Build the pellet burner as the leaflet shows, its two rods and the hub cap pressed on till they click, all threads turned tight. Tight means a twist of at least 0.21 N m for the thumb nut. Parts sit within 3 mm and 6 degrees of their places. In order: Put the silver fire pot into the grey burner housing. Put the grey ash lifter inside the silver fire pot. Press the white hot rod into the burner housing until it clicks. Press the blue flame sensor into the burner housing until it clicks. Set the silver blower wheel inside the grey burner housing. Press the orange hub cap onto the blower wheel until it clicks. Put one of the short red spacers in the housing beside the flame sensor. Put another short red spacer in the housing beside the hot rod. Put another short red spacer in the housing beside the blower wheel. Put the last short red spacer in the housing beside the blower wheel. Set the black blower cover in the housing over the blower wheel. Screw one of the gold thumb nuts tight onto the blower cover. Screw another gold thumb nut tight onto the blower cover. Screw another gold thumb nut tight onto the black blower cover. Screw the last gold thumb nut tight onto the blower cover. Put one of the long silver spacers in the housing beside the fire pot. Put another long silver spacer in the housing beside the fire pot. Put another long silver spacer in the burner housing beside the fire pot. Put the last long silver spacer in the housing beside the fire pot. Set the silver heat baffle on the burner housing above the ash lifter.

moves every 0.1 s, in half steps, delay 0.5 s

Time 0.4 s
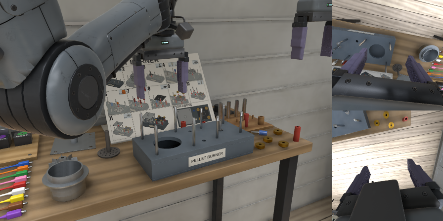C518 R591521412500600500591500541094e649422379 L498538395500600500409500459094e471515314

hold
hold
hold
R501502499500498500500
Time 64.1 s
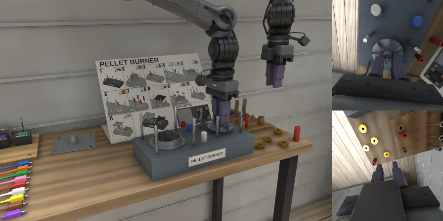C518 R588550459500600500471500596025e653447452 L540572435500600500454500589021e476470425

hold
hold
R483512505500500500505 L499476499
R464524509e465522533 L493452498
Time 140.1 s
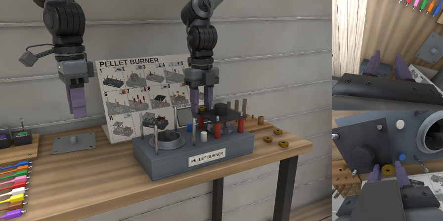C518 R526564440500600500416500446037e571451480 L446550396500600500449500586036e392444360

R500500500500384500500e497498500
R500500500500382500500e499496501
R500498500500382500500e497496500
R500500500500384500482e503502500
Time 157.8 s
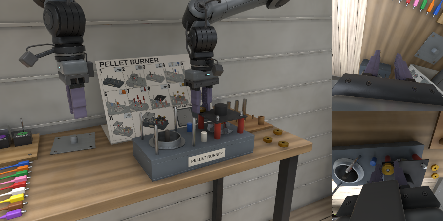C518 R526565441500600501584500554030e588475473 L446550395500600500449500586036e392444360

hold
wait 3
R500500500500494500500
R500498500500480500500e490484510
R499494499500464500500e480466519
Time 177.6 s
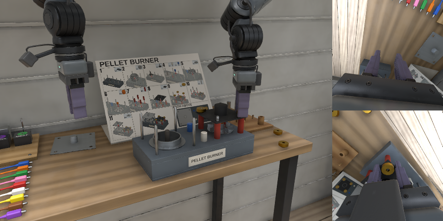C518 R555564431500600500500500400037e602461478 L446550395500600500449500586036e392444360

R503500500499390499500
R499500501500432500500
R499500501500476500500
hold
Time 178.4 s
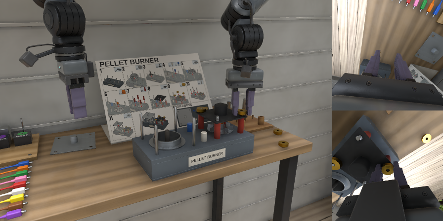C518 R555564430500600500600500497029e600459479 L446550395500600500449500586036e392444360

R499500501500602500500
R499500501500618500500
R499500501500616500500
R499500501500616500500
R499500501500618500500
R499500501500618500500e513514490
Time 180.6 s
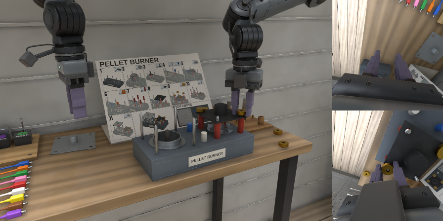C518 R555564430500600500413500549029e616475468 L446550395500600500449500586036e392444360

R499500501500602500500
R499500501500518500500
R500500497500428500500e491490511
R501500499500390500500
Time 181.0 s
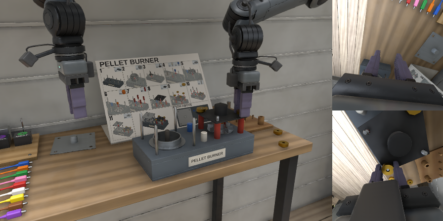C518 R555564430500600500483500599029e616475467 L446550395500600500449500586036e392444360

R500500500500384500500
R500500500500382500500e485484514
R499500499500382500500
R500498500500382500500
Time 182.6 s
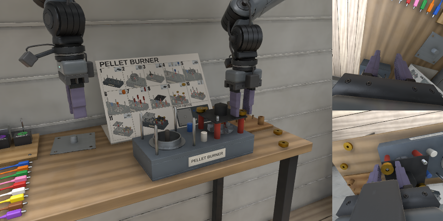C518 R555564430500600500416500446037e608466475 L446550395500600500449500586036e392444360

R500500500500384500500e500498500
R500500500500384500500e510506496
R501500499500382500482
R500500500500382500500
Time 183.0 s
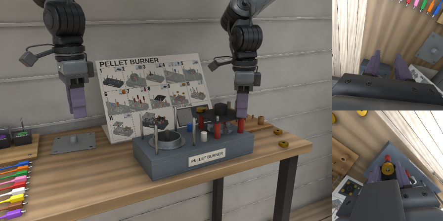C518 R555564430500600500489500401037e604462477 L446550395500600500449500586036e392444360

R500500500500390500500
R500500500500432500500
R499500501500476500500
hold
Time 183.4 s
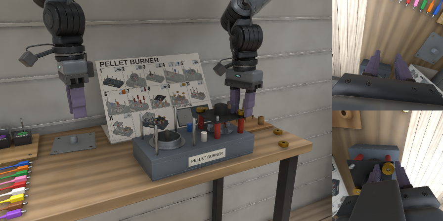C518 R555564430500600500571500429037e602460478 L446550395500600500449500586036e392444360

hold
hold
hold
R499500501500550500500
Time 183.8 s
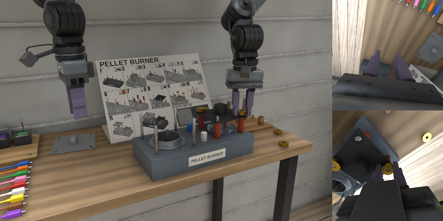C518 R555564430500600500600500496027e598457480 L446550395500600500449500586036e392444360

R499500501500600500500
R499500501500616500500
R499500501500616500500e521518491
R499500501500616500500
R499500501500618500500
R499500501500618500500
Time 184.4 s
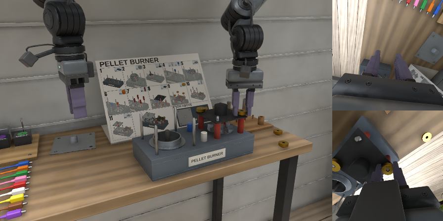C518 R555564430500600500600500493027e599458479 L446550395500600500449500586036e392444360

R499500501500616500500e516516491
R499500501500616500500
R499500501500618500500
R499500501500616500500
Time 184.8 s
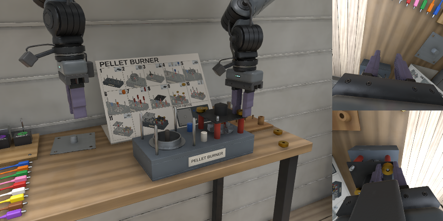C518 R555564430500600500549500413027e604463477 L446550395500600500449500586036e392444360

R499500501500616500500e513512490
R499500501500616500500
R499500501500618500500
R499500501500618500500
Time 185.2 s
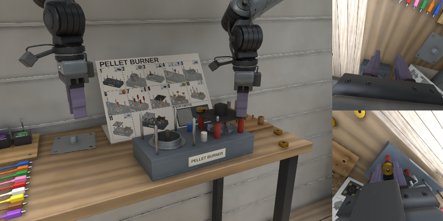C518 R555564430500600500463500407027e608467474 L446550395500600500449500586036e392444360

R497500500500616500500e509514489
R497500500500616500500
R497500500500618500500
R497500500500616500500e506512492
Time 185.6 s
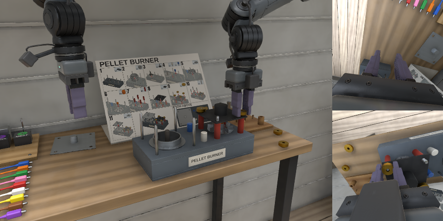C518 R555565430500600500408500460027e612470472 L446550395500600500449500586036e392444360

R497500500500616500500
R497500500500618500500e497502500
R497500500500618500500e494496503
R497500500500616500500
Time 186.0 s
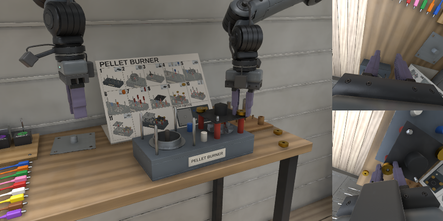C518 R555565430500600500417500555027e615473469 L446550395500600500449500586036e392444360

R497500500500616500500
R497500503500616500500e505512490
R497500503500610500500
R497500503500568500500
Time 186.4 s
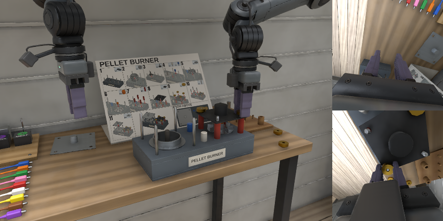C518 R555565430500600500491500600027e616475467 L447550395500600500449500586036e392444360

hold
hold
hold
R499500501500500500500
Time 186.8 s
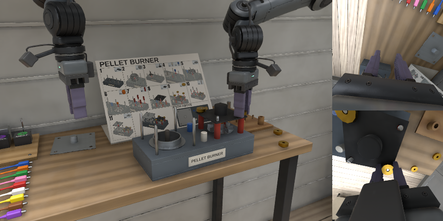C518 R555565430500600500572500570027e617477465 L446550395500600500449500586036e392444360

hold
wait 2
R500500500500500500500
hold
hold
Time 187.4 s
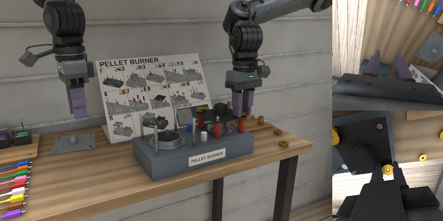C518 R555565430500600500589500545027e618478465 L446550395500600500449500586036e392444360

hold
R500500500500500500510
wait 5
R500500500500488500500
R499500501500444500500
R499500501500402500500e487480521
R499500501500386500500e479470528
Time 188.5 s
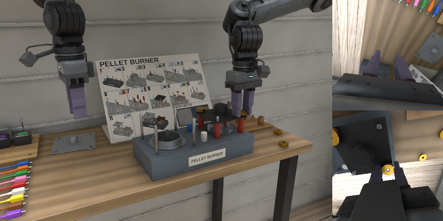C518 R555565430500600500589500545037e618478465 L446550395500600500449500586036e392444360

R499500501500384500500
R500500500500384500500e487482515
R501500499500384500500
R500498500500382500500
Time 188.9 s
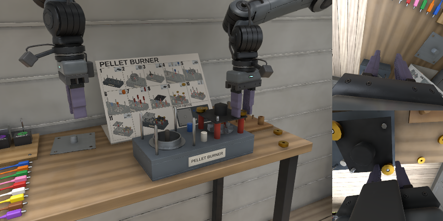C518 R555565430500600500585500553037e617478465 L446550395500600500449500586036e392444360

R500500500500382500500e485484514
R500500500500384500500
R500500500500384500500
R499500499500384500500
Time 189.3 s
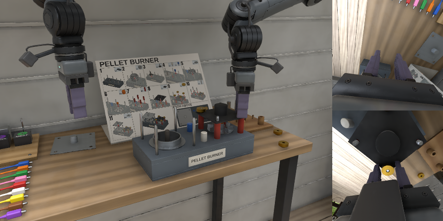C518 R555565430500600500505500600037e614473470 L446550395500600500449500586036e392444360

R500500500500384500500
R500500500500384500500
R500500500500382500500
R500500500500382500500
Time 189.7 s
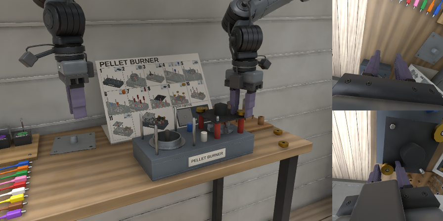C518 R555565431500600500425500566037e611469472 L446550395500600500449500586036e392444360

R500498500500384500500
R501498499500384500500
R500500500500384500500e477478513
R500500500500384500500
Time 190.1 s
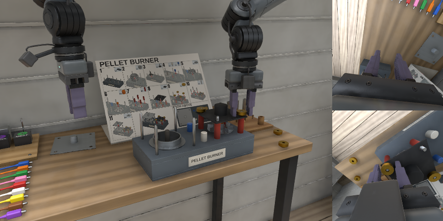C518 R555565431500600500401500484037e608467474 L446550395500600500449500586036e392444360

R499500501500384500500e483486508
R500500500500382500500e499500499
R500500500500384500500e503502497
R500500500500384500500e497498500
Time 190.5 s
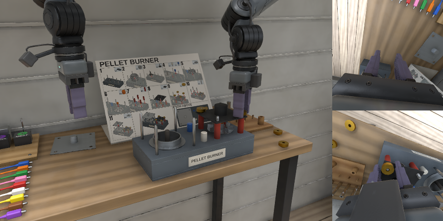C518 R555565430500600500451500413037e605463477 L446550395500600500449500586036e392444360

R500500500500382500482e501502499
R500500500500384500500
R500500500500394500500
R499500501500438500500
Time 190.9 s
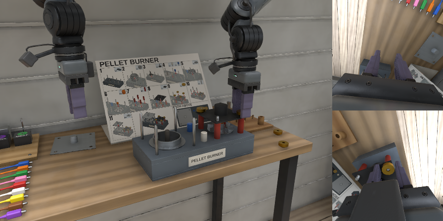C518 R555565430500600500526500404037e602461478 L446550396500600500449500586036e392444360

R500500500500480500500
hold
R497500500500500500500
hold
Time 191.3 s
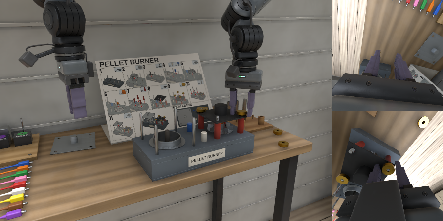C518 R555565430500600500595500470037e602460479 L446550395500600500449500586036e392444360

hold
R497500500500548500500
R497500500500596500500
R497500500500612500500
R497500500500614500500
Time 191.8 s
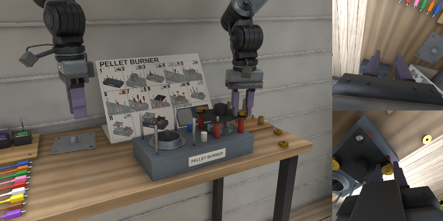C518 R555565430500600500600500498029e600459479 L446550395500600500449500586036e392444360

R497500500501614501500
R497500500501614501500
R497500500501614501500
R497500500501612501500e516514491
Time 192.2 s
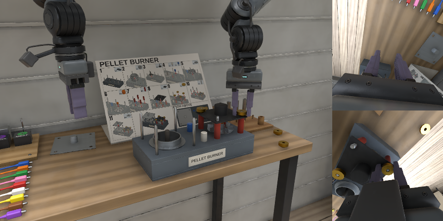C518 R555565430500600500596500474029e602461478 L446550395500600500449500586036e392444360

R497500500501612501500
R497500500500614500500
R497500500500614500500
R499500501501612501500e514512489
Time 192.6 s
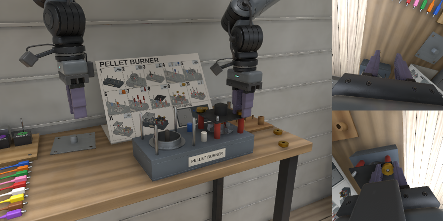C518 R555565430500600500534500406029e607465475 L446550395500600500449500586036e392444360

R497500503501612501500
R499500501500612500500
R499500501500614500500
R499500501500614500500
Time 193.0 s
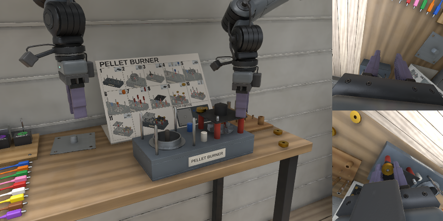C518 R555565430501600500451500413029e610469473 L446550395500600500449500586036e392444360

R499500501500612500500e506510492
R499500501500612500500
R499500501500612500500
R499500501500612500500e500502497
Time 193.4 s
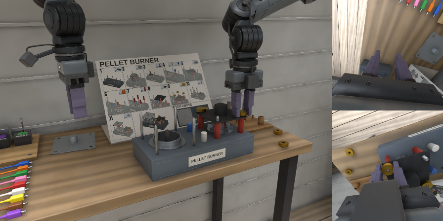C518 R555565430500600500402500480029e613472470 L446550395500600500449500586036e392444360

R499500501500612500500e494494505
R499500501500612500500
R499500501500612500500e504508493
R499500501500612500500e497496503
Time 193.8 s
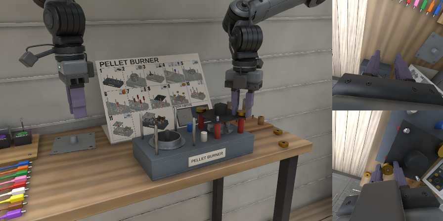C518 R555565430500600500421500561029e616475468 L446550395500600500449500586036e392444360

R500500500500614500500
R500498500500606500500e504504496
R501500499500566500500
R501500499500524500500
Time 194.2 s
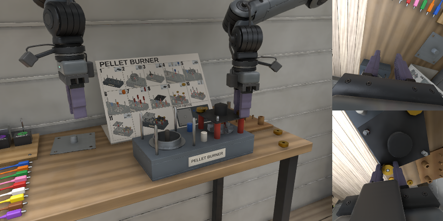C518 R555565430500600500494500600027e616476467 L446550395500600500449500586036e392444360

hold
hold
R500500497499540499500
R500500497499572499500
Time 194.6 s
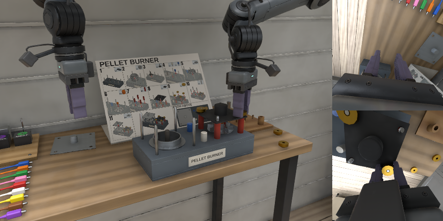C518 R554565431500600500569500572028e616476467 L446550396500600500449500586036e392444360

R499500499499552501500
R499500499499520501500
hold
hold
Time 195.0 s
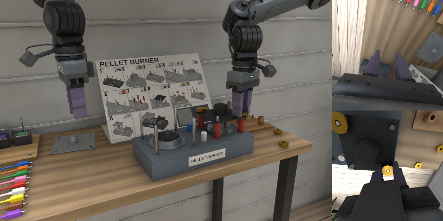C518 R554565431500600500576500565027e616476467 L446550396500600500449500586036e392444360

R499500499501502501515
hold
hold
hold
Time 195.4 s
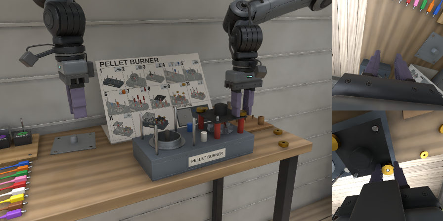C518 R555565430500600500593500537029e617477465 L446550396500600500449500586036e392444360

hold
hold
R500500503500498500500
R501498501500486500500
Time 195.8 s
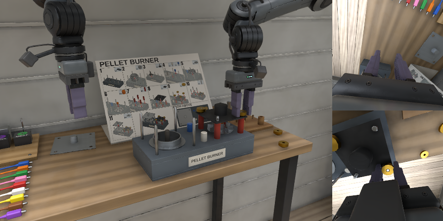C518 R555565430500600500593500536029e618477465 L446550396500600500449500586036e392444360

R500496500500472500500
R500494500500458500500
R500492500500450500500e488486514
R500492500500456500500e482480519
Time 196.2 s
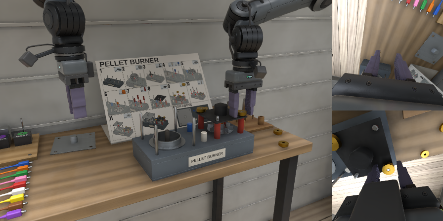C518 R555565430500600500594500535044e618477465 L446550395500600500449500586036e392444360

R500490500500468500500e481476521
R503474500500480500500e481470521
R506460500500484500500e487470518
R516470502500462500500e507474510
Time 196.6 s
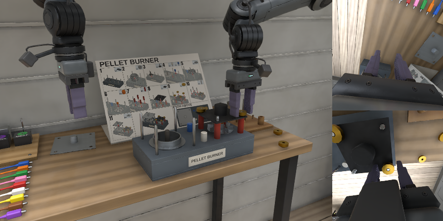C518 R555564430500600500587500549044e617477466 L446550395500600500449500586036e392444360

R528490504499436499500
R537500504499424499500
R537506504500422500500
R537510504500420500500
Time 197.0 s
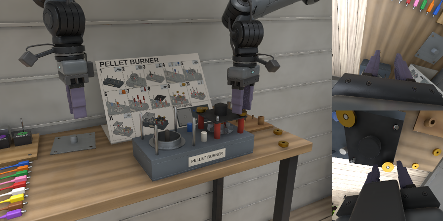C518 R555561430500600500568500573044e614471470 L446550395500600500449500586036e392444360

R537514504500420500500
R535520505500420500500e541484486
R537524504500418500500e539482486
R535524505501418501500e537484481
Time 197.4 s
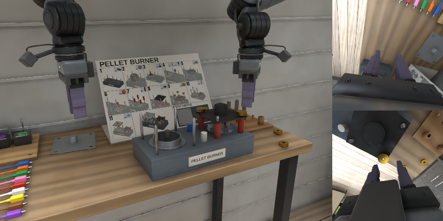C518 R560557431500600499532500595044e619466471 L446550395500600500449500586036e392444360

R537524504500420500500
R535526502500420500500
R534526504500418500500
R535526505500418500500
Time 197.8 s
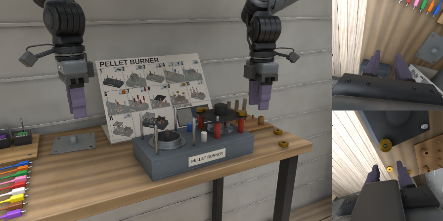C518 R568560432500600500473501596044e628463468 L446550395500600500449500586036e392444360

R535526505499420501500e527484485
R537526504500420500500e527486485
R535526505501420501500e529494475
R535528502500420500500e528496477
